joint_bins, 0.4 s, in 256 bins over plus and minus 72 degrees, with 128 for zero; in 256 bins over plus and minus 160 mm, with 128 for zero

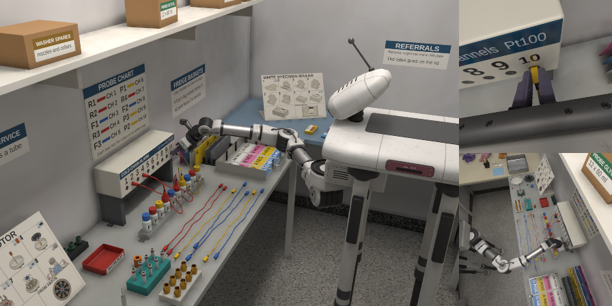R joints 55 100 -87 73 -99 52 24, 983 -192 1029, 73 0 -69, -1 -100 -1, 11. Torso joints 598. Base. Camera 18 1495 1934, 34 -84 -43, -93 -38 0

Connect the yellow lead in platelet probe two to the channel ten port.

129 128 128 129 127 127 129 51 128 128 128 128
